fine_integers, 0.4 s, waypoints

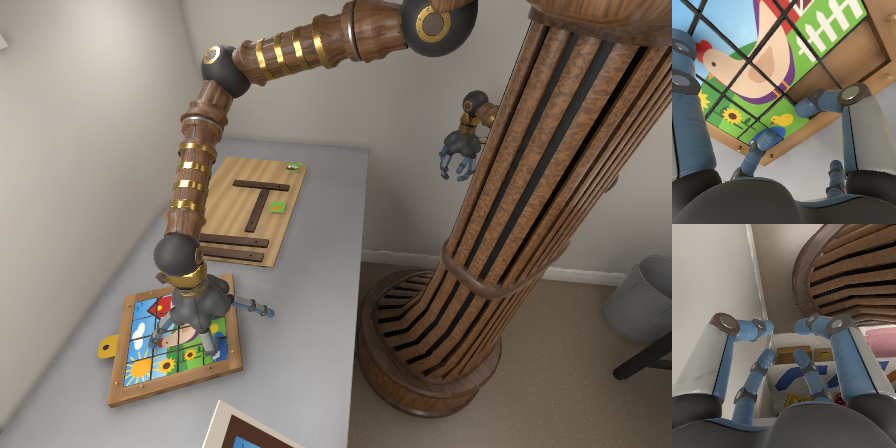R 266 -241 23, 0 0 -100, 1 100 0, 50, tips 0 -35 178, 35 0 179, 0 35 179, -35 0 179. L 127 767 27, 0 0 -100, 96 -29 0, 45, tips 0 34 163, 136 0 165, -1 -31 164, -137 0 165. Base. Camera -362 755 785, 59 -41 -70, -56 -83 2
26550,-24131,2303,-112,-31377,-15,4967,0,-3463,17845,3459,2,17879,1,3464,17878,-3463,2,17879,12700,76711,2664,-25214,-18723,-29,4467,0,3357,16282,13602,21,16541,-50,-3070,16398,-13661,0,16498,0,0,0

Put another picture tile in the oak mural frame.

26547,-24148,2300,-112,-31376,-24,4929,0,-3475,17819,3427,2,17894,1,3432,17893,-3431,2,17894,12712,76646,2309,-25218,-18705,-40,2968,0,3226,16201,13563,18,16575,-89,-2792,16269,-13616,0,16543,3,-3,4
